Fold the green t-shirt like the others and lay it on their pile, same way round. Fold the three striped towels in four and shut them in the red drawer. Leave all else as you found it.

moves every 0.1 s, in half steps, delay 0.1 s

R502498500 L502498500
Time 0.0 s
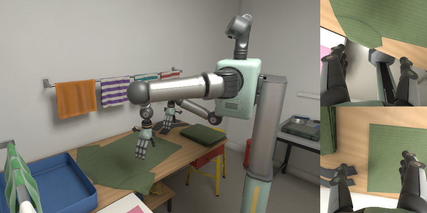C517 R521648603500600500453500412126t500425645i523574647m500574647r477574647e596619561 L482646499499600500548500588126t500576645i523426647m500426647r477426647e482544432

R502490502498508504500
R502478502496518510500
R502470502496526514500
R502468504496528514500
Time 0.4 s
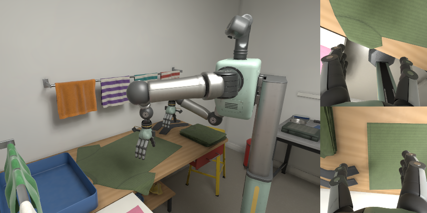C517 R521645604495600499445496417126t500425645i523574647m500574647r477574647e596619560 L482646499500600500548500588126t500576645i523426647m500426647r477426647e482544432

R502466504496528512500
R502468504496528512500
R502468504496528514500
R502468504494528514500
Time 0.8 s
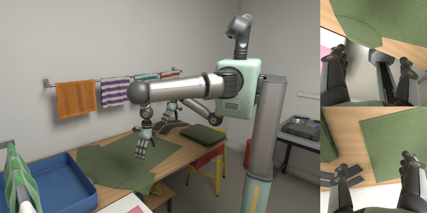C517 R521638604484599498429488431126t500425645i523574647m500574647r477574647e596620558 L482646499500600500548500588126t500576645i523426647m500426647r477426647e482544432

R502468504494528514500
R502468504496528514500
R502468504496528514500
R500468504496528514500
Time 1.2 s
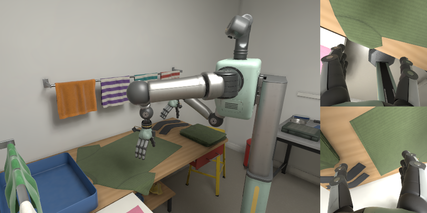C517 R521631605473596500418477448126t500425645i523574647m500574647r477574647e596620555 L482646499500600500548500588126t500576645i523426647m500426647r477426647e482544432

R500468502496528512500
R502468502496528512500
R502468504496528514500
R502468504496526514500
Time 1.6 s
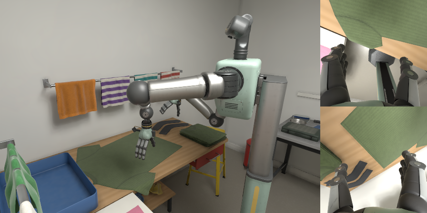C517 R520624606464593504411467468126t500425645i523574647m500574647r477574647e597620555 L482646499500600500548500588126t500576645i523426647m500426647r477426647e482544432

R502468502496526514500
R502468502496528514500
R502468504494528514500
R502468504494528514500
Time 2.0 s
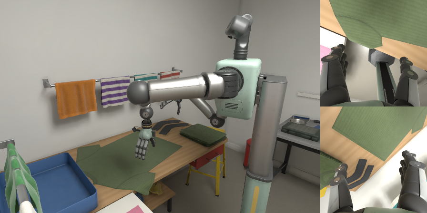C517 R520617607455589509411457488126t500425645i523574647m500574647r477574647e599621554 L482646499500600500548500588126t500576645i523426647m500426647r477426647e482544432

R500468504496528514500
R500468504496528514500
R502470502496528514500
R502470502496528512500
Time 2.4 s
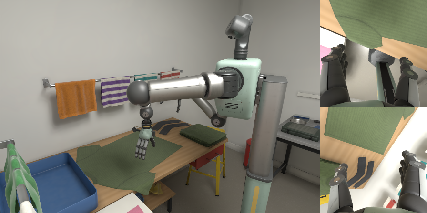C517 R519610608449584517416447508126t500425645i523574647m500574647r477574647e601621556 L482646499500600500548500588126t500576645i523426647m500426647r477426647e482544432

R502468502496528514500
R502468504496526514500
R502470504494526514500
R500466502494528514500
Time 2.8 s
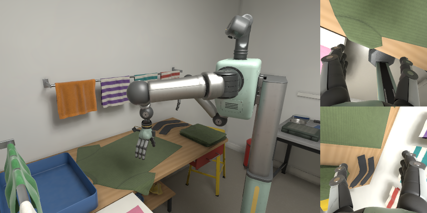C517 R519604609445579526425439527126t500425645i523574647m500574647r477574647e605622562 L482646499500600500548500588126t500576645i523426647m500426647r477426647e482544432

R500476502496520510500
hold
R502498498500502502500
hold
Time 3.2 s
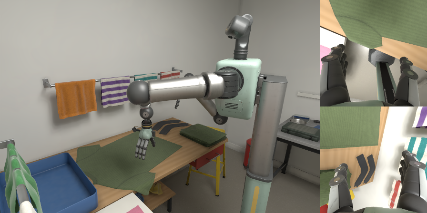C517 R519600609443577530433436537126t500425645i523574647m500574647r477574647e608621568 L482646499500600500548500588126t500576645i523426647m500426647r477426647e482544432

hold
hold
hold
R504498502
hold
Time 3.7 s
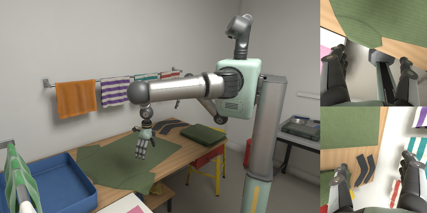C517 R519600609443576531433435537126t500425645i523574647m500574647r477574647e608621568 L482646499500600500548500588126t500576645i523426647m500426647r477426647e482544432

R504496500
hold
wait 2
L502498502
L502500512504498502500
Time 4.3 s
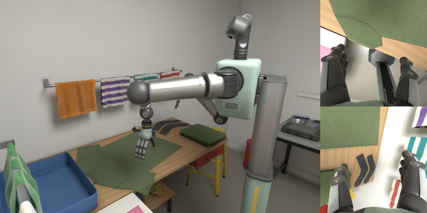C517 R519599609443576531433435537126t500425645i523574647m500574647r477574647e608621568 L482646499500600500548500588126t500576645i523426647m500426647r477426647e482544432

L504500532512494504500
L505498552518488506500
L505494572526482508500
L505488592534478508500
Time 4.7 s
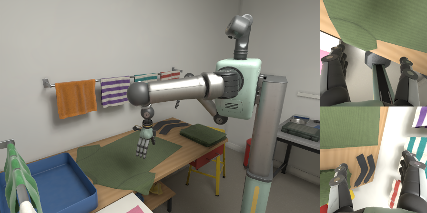C517 R519599609443576531433435537126t500425645i523574647m500574647r477574647e608621568 L482646506497600508543494590126t500576645i523426647m500426647r477426647e482546433

L505478608540472507500
L504464622548464505500
L504450628556456501500
L502432628562448497500
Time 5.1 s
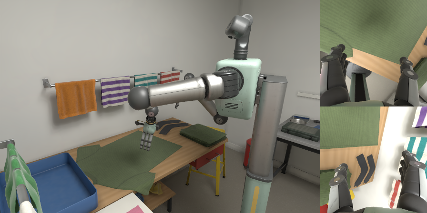C517 R519599609443576531433435537126t500425645i523574647m500574647r477574647e608621568 L483641530488593535524468592126t500576645i523426647m500426647r477426647e482551434

L496410626566442491500
L487394612572436483500
L479380594578430475500
L467368568582424467500
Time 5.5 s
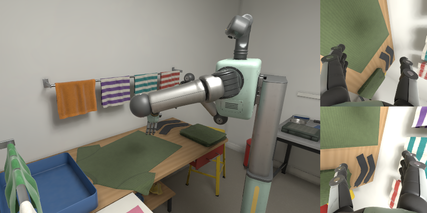C517 R519599609443576531433435537126t500425645i523574647m500574647r477574647e608621568 L482623558472569567484428568126t500576645i523426647m500426647r477426647e484559435

L459366541583422459500
L450370515585420449500
L442380489587420443500
L440400463587420439500e524556510
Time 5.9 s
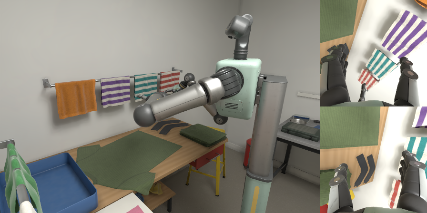C517 R519599609443576531433435537126t500425645i523574647m500574647r477574647e608621568 L472594568445538575437422493126t500576645i523426647m500426647r477426647e487570436

L441426437587422433500
L445452419585422429500
L455476411581426429500
L467502406577428431500
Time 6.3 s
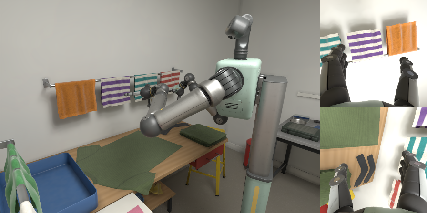C517 R519599609443576531433435537126t500425645i523574647m500574647r477574647e608621568 L458577556423530555439487422126t500576645i523426647m500426647r477426647e494583437

L481520408573430431500
L493532418567436435500e524532506
L505542428561442437500e522530506
L513542440553448443500
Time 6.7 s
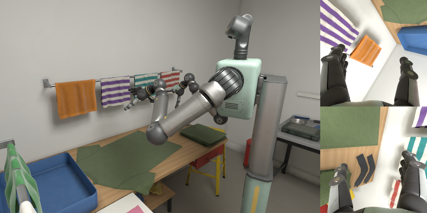C517 R519599609443576531433435537126t500425645i523574647m500574647r477574647e608621568 L453581536421549536495554416126t500576645i523426647m500426647r477426647e500592437

L519540450545454449500
L521536460539460455500
L522530472532466462500e514514504
L520522480524474470500e508508502
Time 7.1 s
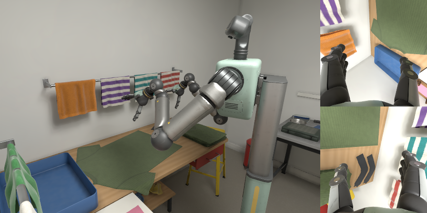C517 R519599609443576531433435537126t500425645i523574647m500574647r477574647e608621568 L456591525433568531547571447126t500576645i523426647m500426647r477426647e505598437

L514514486518482480500e508508502
L510508492510490490500
L506502496502496496500
hold
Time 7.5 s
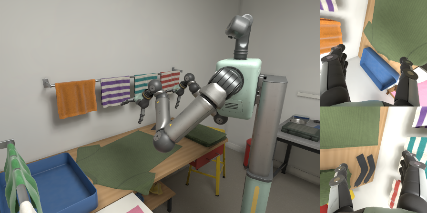C517 R519599609443576531433435537126t500425645i523574647m500574647r477574647e608621568 L459595522441574532565567464126t500576645i523426647m500426647r477426647e507599437

hold
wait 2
L502496500
L504494500
hold
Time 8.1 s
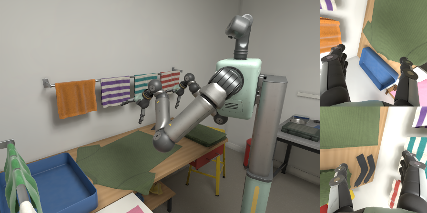C517 R519599609443576531433435537126t500425645i523574647m500574647r477574647e608621568 L459595522441575532565567464126t500576645i523426647m500426647r477426647e506599437

hold
hold
R520516488498500494500t500502500i500499500m500499500r500499500 L522516480498500496500t500498500i500501500m500501500r500501500
R536534478496500490500t500505502i500497501m500497501r500497501e538506500 L542536461496500492500t500494502i500503501m500503501r500503501
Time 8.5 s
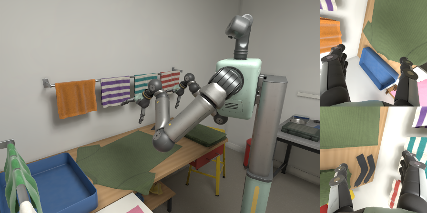C517 R519600609444577531433436537126t500425645i523574647m500574647r477574647e608621568 L460595521442575532566566464126t500576645i523426647m500426647r477426647e506599437

R544538471496500490500t500501500i500499500m500499500r500499500e546508495 L549542453496500490500t500499500i500501500m500501500r500501500
R544536471496500490500t500503500i500496500m500496500r500496500e542508489 L549540455496500488500t500497500i500504500m500504500r500504500
R542538473494500490500t500503499e540506485 L547542457494500488500t500497499
R538540476494500490500i500496499m500496499r500496499 L543542457494500490500i500504500m500504500r500504500
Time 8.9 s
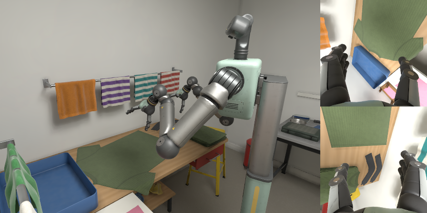C517 R529609603450582528428443539124t500428646i523570647m500570647r477570647e618623566 L470605511448580529571560462125t500572646i523430647m500430647r477430647e510600426

R540540475494500490500t500503499i500496499m500496499r500496499 L545542457494500490500t500497500i500504500m500504500r500504500
R542538475494500490500t500503500i500496500m500496500r500496500 L547542457494500488500t500497500i500504500m500504500r500504500
R542538473494500490500t500503500i500495500m500495500r500495500 L547540455494500488500t500497500i500504500m500504500r500504500
R542540473496500490500t500503500i500495500m500495500r500495500 L545540457494500490500t500496500i500504500m500504500r500504500e523498458
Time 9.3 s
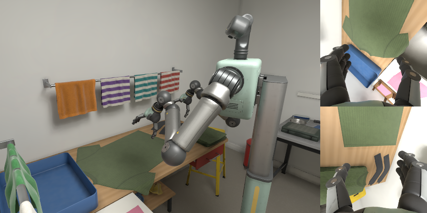C517 R537618597456587524424450542115t500432645i523565647m500565647r477565647e628623563 L480614502455585525575552459115t500568645i523435647m500435647r477435647e516602416

R540540473496500490500t500503500i500495500m500495500r500495500 L545542457494500490500i500504499m500504499r500503499e521496460
R540540475494500490500t500504500i500495500m500495500r500495500 L545542457494500488500t500496499i500503499m500503499r500503499
R540538475494500490500i500495500m500495500r500495500 L545540457494500488500i500504500m500504500r500504500
R542538475496500490500t500504500i500495500m500495500r500495500 L545540457494500490500t500496500i500505500m500505500r500505500
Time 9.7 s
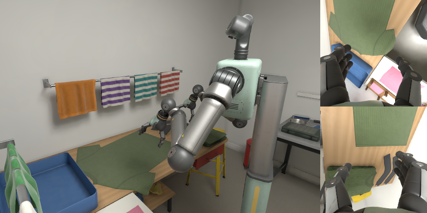C517 R545627591463591520421458544105t500436645i523559647m500559647r477559647e638623559 L489624492462590521579544457106t500564645i523440646m500440646r477439646e521601406

R542540475496500488500t500507499i500495500m500495500r500495500 L547542457494500490500t500496500i500505500m500505500r500505500
R542540473494500488500t500505499i500495500m500495500r500495500 L547542457494500490500t500495500i500505500m500505500r500505500e552506467
R542540473494500490500t500504499i500496500m500496500r500496500 L545542457494498488500t500493500i500505500m500505500r500505500e564512469
R540538473494500490500t500504500i500495500m500495500r500495500 L545542457494500488500t500496500i500505500m500505500r500505500e566512473
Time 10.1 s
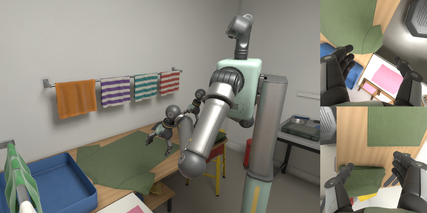C517 R554636585470594516417466545094t500442645i523553647m500553647r477553647e648621555 L499634482469593517582536455097t500559645i523445647m500445647r477445647e531601398

R542540475494500490500i500496500m500496500r500496500 L547542457494500490500t500494500i500505500m500505500r500505500e568508473
R542540475496500490500t500505500i500495500m500495500r500495500 L547542457494500490500t500496500i500505500m500505500r500505500e572508475
R542540475496500490500i500496500m500496500r500496500 L545542457494500490500t500493500i500505500m500505500r500505500e574506479
R542538475494500490500t500506500i500495500m500495500r500495500 L545542457494500490500t500496500i500505500m500505500r500505500e580508485
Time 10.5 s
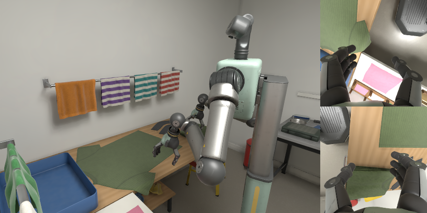C517 R563645580477597513415474546085t500446645i523548646m500548646r477548646e657618551 L509643472477596513585527454086t500554645i523451646m500451646r477451646e546604392

R542540473494500490500i500496500m500496500r500496500 L545542457494500490500t500494500i500505500m500505500r500505500e594510493
R540540473494500490500t500506500i500495500m500495500r500495500 L547542457494500490500t500496500i500505500m500505500r500505500e600508499
R540540475494500490500i500496500m500496500r500496500 L545542457494500490500t500493500i500505500m500505500r500505500e596504505
R542540475496500490500t500505500i500495500m500495500r500495500 L545544457494500490500t500496500i500505500m500505500r500505500e598502515
